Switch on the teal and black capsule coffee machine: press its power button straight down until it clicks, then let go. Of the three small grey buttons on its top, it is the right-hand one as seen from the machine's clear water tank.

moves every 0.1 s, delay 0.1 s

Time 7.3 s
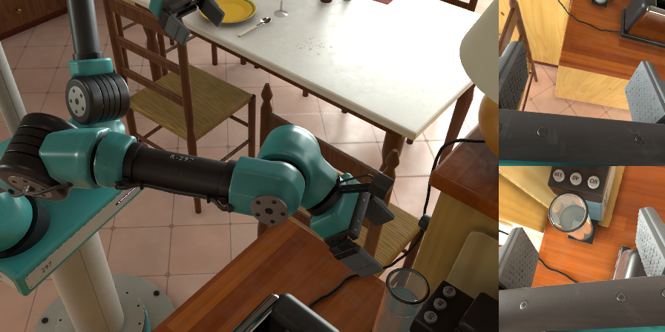C543 R551659375573563474466500406094 L478635491570542443438496421094

hold
hold
hold
hold
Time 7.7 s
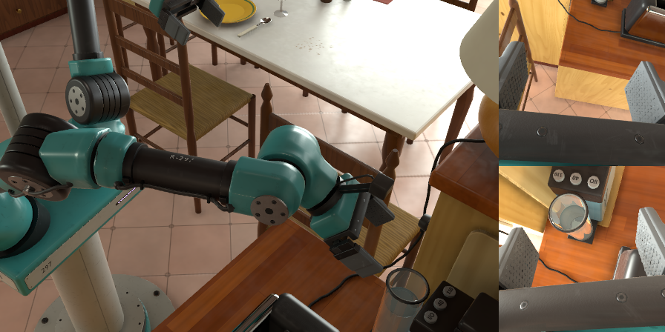C543 R551659375573563474466500406094 L478635491570542443438496421094

hold
hold
hold
hold
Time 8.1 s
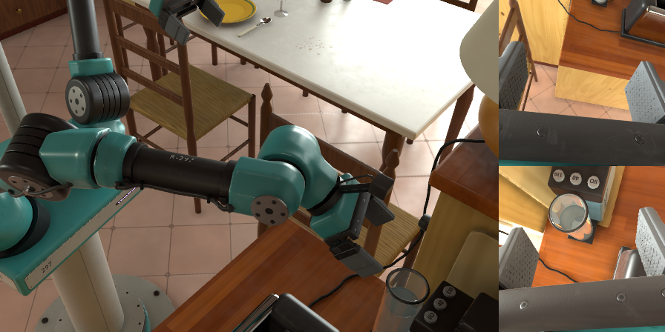C543 R551659375573563474466500406094 L478635491570542443438496421094

done
